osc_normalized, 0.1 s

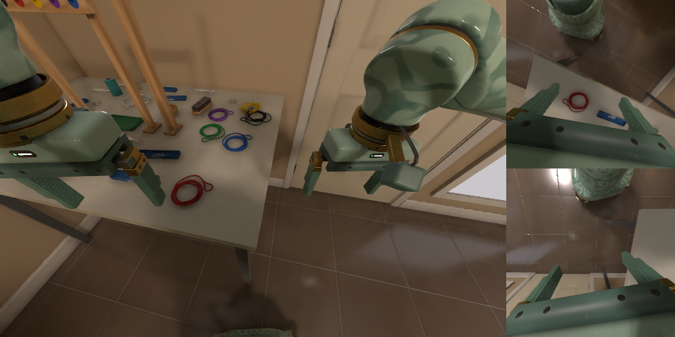R 412 -172 128, 0 0 -100, 0 100 0, 110. L 365 190 185, 0 0 -100, 0 100 0, 110. Base. Head -2 48. Camera 230 -2 390, 67 -2 -74, -3 -100 0

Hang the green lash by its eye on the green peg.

[0.000, 0.000, 0.000, 0.000, 0.000, 0.000, -1.00, 0.000, 0.000, 0.000, 0.000, 0.000, 0.000, -1.00, 0.044, 0.083, -0.094, 0.000, 0.000]
